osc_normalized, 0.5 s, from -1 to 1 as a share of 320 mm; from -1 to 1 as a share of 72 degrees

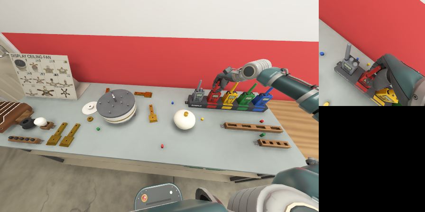R 559 -431 953, 1 15 -99, 100 -8 0, 14, tips 15 26 124, 15 67 125, 7 43 72, -10 41 65, -21 40 58. Base. Head -9 50. Camera 128 -18 1382, 63 -10 -77, -16 -99 0

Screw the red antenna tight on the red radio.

[0.002, 0.002, 0.004, -0.003, 0.002, 0.651, 0.71, 0.000, 0.000, 0.000, 0.000, 0.000, 0.000, 0.000, 0.003, 0.008, 0.000, -0.003, 0.002, 0.000, 0.000, 0.003, 0.000, 0.000, 0.000, 0.000, 0.000]
